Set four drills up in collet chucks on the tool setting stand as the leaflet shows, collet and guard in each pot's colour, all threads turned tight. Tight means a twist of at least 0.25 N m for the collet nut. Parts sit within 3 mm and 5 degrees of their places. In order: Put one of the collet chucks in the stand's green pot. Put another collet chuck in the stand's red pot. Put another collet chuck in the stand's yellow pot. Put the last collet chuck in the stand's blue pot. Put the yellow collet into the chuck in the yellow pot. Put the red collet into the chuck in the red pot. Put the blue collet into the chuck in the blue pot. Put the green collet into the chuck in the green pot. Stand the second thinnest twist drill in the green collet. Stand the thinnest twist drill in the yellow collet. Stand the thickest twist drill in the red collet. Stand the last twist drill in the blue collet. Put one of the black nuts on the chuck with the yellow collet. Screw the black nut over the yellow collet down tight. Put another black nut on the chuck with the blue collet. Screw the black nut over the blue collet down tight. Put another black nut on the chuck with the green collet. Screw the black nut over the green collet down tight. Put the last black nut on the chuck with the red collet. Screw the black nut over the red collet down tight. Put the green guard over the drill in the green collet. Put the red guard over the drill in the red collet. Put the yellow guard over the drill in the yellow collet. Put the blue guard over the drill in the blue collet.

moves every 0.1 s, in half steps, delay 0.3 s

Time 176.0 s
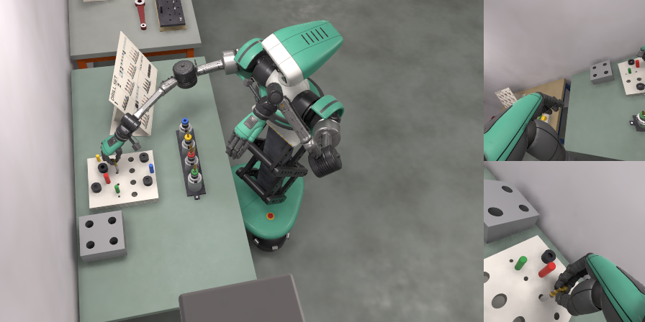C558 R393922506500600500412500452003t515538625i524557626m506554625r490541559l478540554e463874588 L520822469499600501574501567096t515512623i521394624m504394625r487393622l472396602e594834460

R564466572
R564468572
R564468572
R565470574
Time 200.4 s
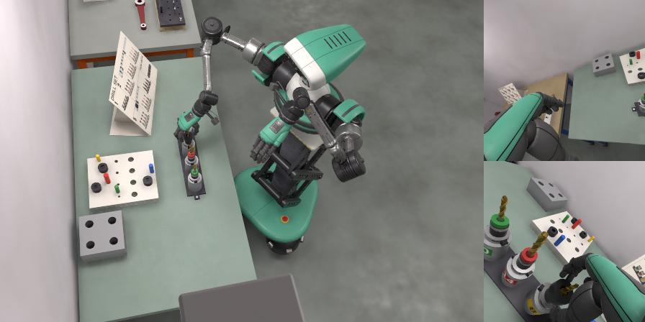C558 R469921540500600501416500446052t515514625i524580626m506580625r490540566l478539560e489856636 L541822466499600500574501567096t515512623i521394624m504394625r487393622l472396602e615834456

Rt500503500i500497500m501497500
Rt500505500i500494500m501495500
Rm500495500
Rt500505500i500493500m500495500
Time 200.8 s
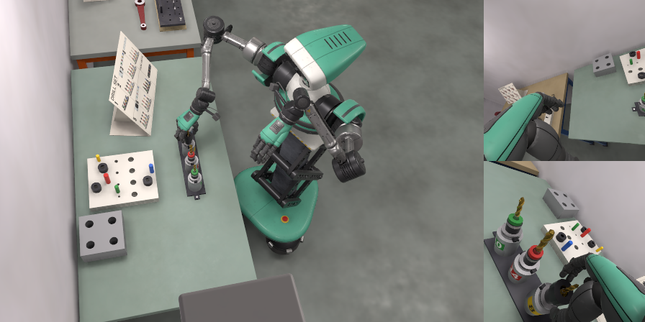C558 R468921539500600500422500437051t515514625i524580626m506580625r490540566l478539560e491858640 L541822465499600500574501567096t515512623i521394624m504394625r487393622l472396602e615834456

Rt500504500i500493500m500495500
Rt500504500i500493500m500495500
Rt501500500i500499499m500498500
Rt501505499i499496499m500498499r500500499l501500499
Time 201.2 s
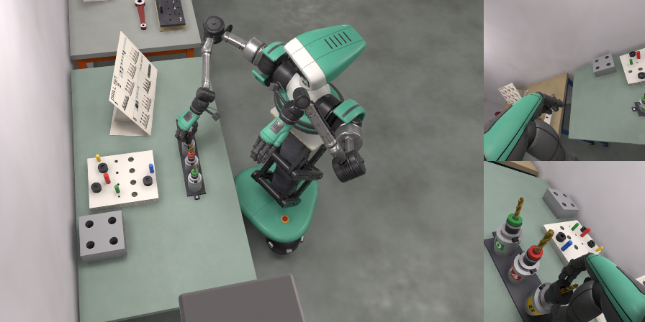C558 R468921540500600500422500437040t515519625i524573626m506573625r490540566l478539560e491858640 L541822465499600500574501567096t515512623i521394624m504394625r487393622l472396602e615834456

Rt501511498i499493498m500496498r500500497l501500497
Rt501515497i499491498m500494498
R502500499500504500500t501513497r500500497l501500497
R502500499500528500500t501514497i499491498m500494498r500500497l501501497
R501500502500556500500
R502500499500582500500m499493498r500500497l500500498
